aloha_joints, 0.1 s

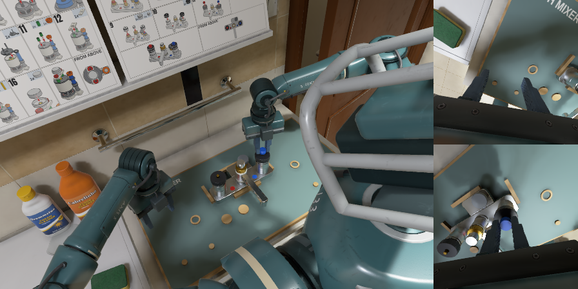R joints 104 26 -107 97 -79 78 -93, 456 -80 969, 0 0 -100, -32 -95 0, 20. L joints 91 64 -88 114 -89 92 -116, 412 281 978, 0 0 -100, 25 -97 0, 59. Torso joints 396. Base. Camera -57 310 1661, 63 -29 -72, -50 -86 -9
[1.584, 1.115, -1.538, 1.989, -1.546, 1.609, -2.018, 0.54, 1.813, 0.449, -1.863, 1.698, -1.371, 1.364, -1.619, 0.19, 0.396, 0.000, 0.000, 0.000]

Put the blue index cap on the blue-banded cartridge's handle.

[1.584, 1.115, -1.539, 1.989, -1.546, 1.609, -2.018, 0.54, 1.810, 0.447, -1.872, 1.699, -1.376, 1.354, -1.500, 0.00, 0.396, 0.000, 0.000, 0.000]
